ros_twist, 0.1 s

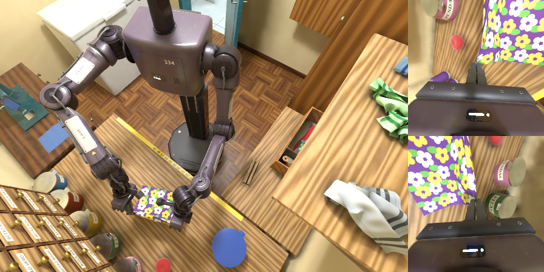R 652 -51 982, 51 12 -85, 86 -1 51, 2. L 652 178 989, 51 -7 -86, -86 1 -51, 2. Base. Camera 599 311 1879, -39 -15 -91, -27 96 -4

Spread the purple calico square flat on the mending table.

right_twist: {linear: {x: 0.082, y: 0.004, z: -0.072}, angular: {x: 0.03, y: 0.04, z: -0.01}}
right_gripper: {position: 0.000}
left_twist: {linear: {x: 0.085, y: -0.005, z: -0.080}, angular: {x: 0.04, y: 0.08, z: -0.01}}
left_gripper: {position: 0.002}
cmd_vel: {linear: {x: 0.000, y: 0.000}, angular: {z: 0.00}}
